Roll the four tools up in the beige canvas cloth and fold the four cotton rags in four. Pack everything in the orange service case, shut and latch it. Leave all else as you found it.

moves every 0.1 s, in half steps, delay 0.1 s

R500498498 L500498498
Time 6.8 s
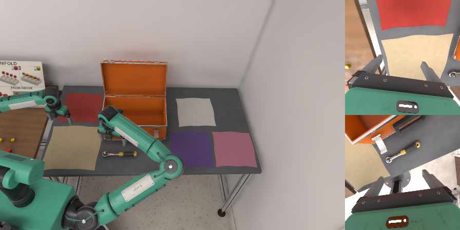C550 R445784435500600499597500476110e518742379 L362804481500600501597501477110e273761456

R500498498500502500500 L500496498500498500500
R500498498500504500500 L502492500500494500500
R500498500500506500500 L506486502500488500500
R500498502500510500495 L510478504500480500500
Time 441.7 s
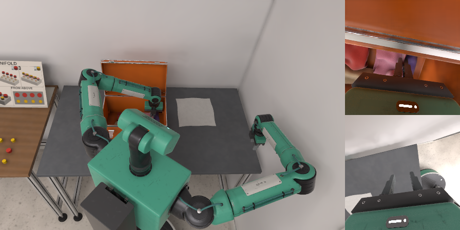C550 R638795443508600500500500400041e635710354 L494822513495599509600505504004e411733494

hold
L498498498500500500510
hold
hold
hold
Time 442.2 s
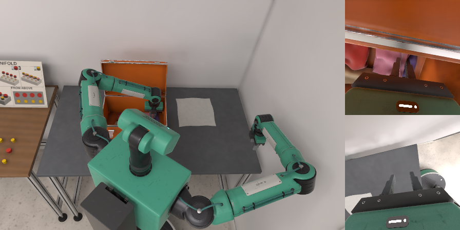C550 R638795443508600500500500400041e635710354 L494822513495599509600505504014e411733494

L500498498500500500510
hold
L500496498500500500510
L500492498
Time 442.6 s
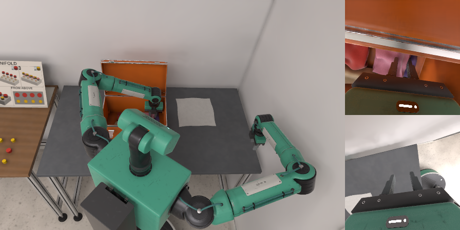C550 R638795443508600500500500400041e635710354 L494822513494599508600505504033e411733494

L498490500
L498490500
L498484500500500498500
L498476500500500496500
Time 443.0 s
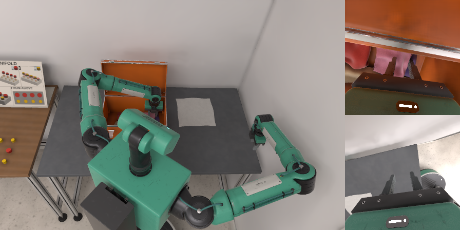C550 R638795443508600500500500400041e635710354 L494820513495600508600505504034e411732494

L498470500500500496500
L498464500500500494500
L498462500500500492500
L494464496500500490500
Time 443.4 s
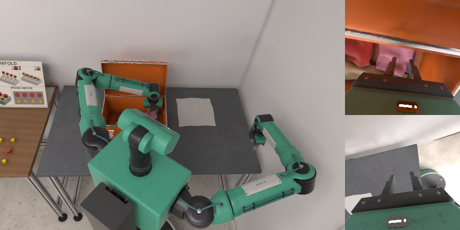C550 R638795443508600500500500400041e635710354 L494813514499600508600501504034e407730493

L488468492498500484492
L482470488497500478500
L480476486497500476495e443498475
L482480486499500478500e449494475
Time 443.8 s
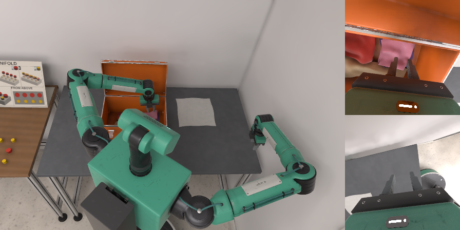C550 R638795443508600500500500400041e635710354 L491807512512599507599488504021e397730489

L486484490498500484500e462500481
L492490492498502490500
L496494494498500494500
hold
